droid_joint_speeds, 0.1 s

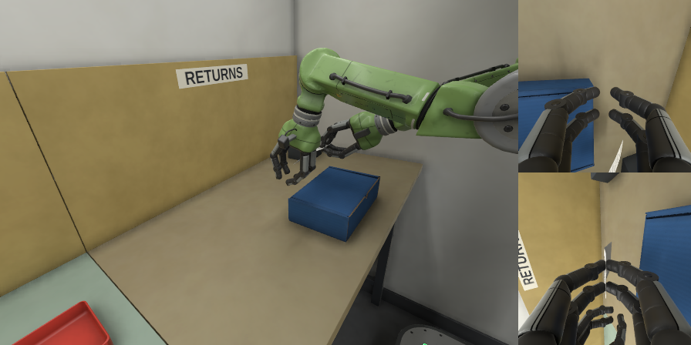R joints -44 -55 84 49 106 50 63, 496 -11 977, 88 1 -47, -47 0 -88, 0, tips 18 -4 146, 18 8 146, -18 7 146, -18 -5 145. L joints -9 -18 50 72 144 105 -24, 528 143 937, 31 0 -95, 95 1 31, 14, tips 19 15 147, 18 -15 146, -18 -15 146, -18 15 146. Torso joints 833. Base. Camera 212 627 1207, 59 -69 -41, -78 -63 -7

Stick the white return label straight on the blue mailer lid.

[-0.56, -0.05, -0.12, 0.40, 0.08, 0.82, -0.33, 1.00, 0.000, 0.000, 0.000, 0.000, 0.000, 0.000, 0.000, 0.000, 0.000, 0.000, 0.000, 0.000, 0.00, 0.08, -0.16, 0.13, -0.03, 0.07, -0.04, 0.89, 0.000, 0.000, 0.000, 0.000, 0.000, 0.000, 0.000, 0.000, 0.000, 0.000, 0.000, 0.000, -0.002, 0.000, 0.000, 0.00]
